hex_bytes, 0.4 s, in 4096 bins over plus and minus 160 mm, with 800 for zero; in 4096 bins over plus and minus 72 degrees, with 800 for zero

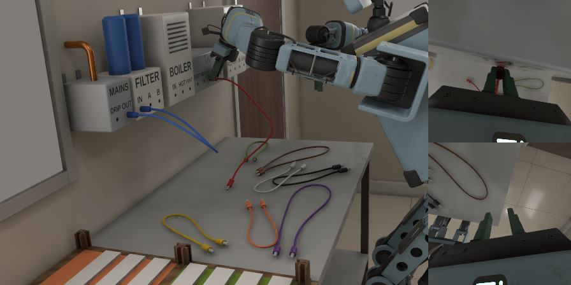R 387 383 2002, 0 100 -1, -5 1 100, 35. L -19 267 1735, -43 88 19, 40 0 92, 15. Base. Camera 613, -2 28 96, 100 7 0

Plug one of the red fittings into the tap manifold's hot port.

800800800800800800AF981C8078128087FE806ACF7FA801801
